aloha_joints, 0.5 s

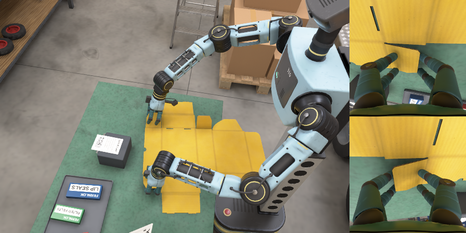R joints 74 11 -103 50 86 -53 -53, 605 -57 24, 20 16 -97, -12 98 14, 40, tips 19 -28 131, 19 28 131, -19 28 131, -19 -28 131. L joints 38 35 -40 72 50 -74 -67, 574 276 23, 21 -12 -97, -6 99 -13, 40, tips 19 28 131, 19 -28 131, -19 -28 131, -19 29 131. Torso joints 799. Base. Camera 511 811 1135, -1 -62 -78, -100 -6 6
[0.657, 0.614, -0.693, 1.263, 0.878, -1.299, -1.171, 0.36, 0.019, 0.028, 0.131, 0.019, -0.028, 0.131, -0.019, -0.028, 0.131, -0.019, 0.029, 0.131, 1.285, 0.185, -1.790, 0.876, 1.500, -0.928, -0.933, 0.36, 0.019, -0.028, 0.131, 0.019, 0.028, 0.131, -0.019, 0.028, 0.131, -0.019, -0.028, 0.131, 0.799, 0.000, 0.000, 0.000]

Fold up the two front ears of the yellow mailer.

[0.691, 0.597, -0.698, 1.335, 0.868, -1.378, -1.098, 0.36, 0.018, 0.028, 0.131, 0.019, -0.028, 0.131, -0.019, -0.028, 0.131, -0.019, 0.028, 0.131, 1.335, 0.165, -1.776, 0.931, 1.486, -0.983, -0.860, 0.36, 0.019, -0.028, 0.131, 0.019, 0.028, 0.131, -0.019, 0.028, 0.131, -0.019, -0.028, 0.131, 0.799, 0.000, 0.000, 0.000]
